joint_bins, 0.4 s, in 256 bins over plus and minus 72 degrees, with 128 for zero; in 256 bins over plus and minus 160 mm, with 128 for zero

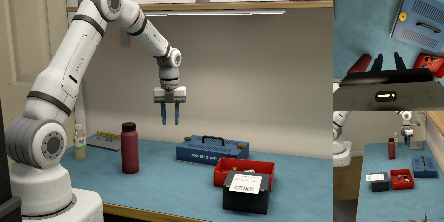R joints 12 33 92 0 54 150, 623 -122 161, 1 -1 -100, 30 -95 1, 34. Torso joints 479. Base. Camera -681 -627 546, 90 36 -24, 37 -93 -2

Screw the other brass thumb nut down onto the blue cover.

128 119 142 128 123 128 79 128 128 128 128
